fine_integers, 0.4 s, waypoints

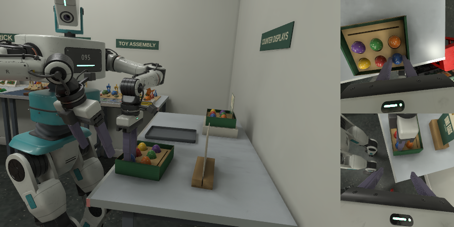R 397 -238 921, 5 42 -91, 99 -12 0, 100. L 412 -78 830, 0 0 -100, 16 -99 0, 38. Base. Camera 847 -767 1200, -37 90 -24, 92 39 5
39745,-23847,92099,-21057,-18695,-4712,9977,41220,-7769,82983,-31306,-2443,10,3770,0,0,0

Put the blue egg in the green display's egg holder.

39741,-23819,92086,-21055,-18695,-4712,9977,41219,-7778,82974,-31321,-2451,-19,4771,-1,-1,0
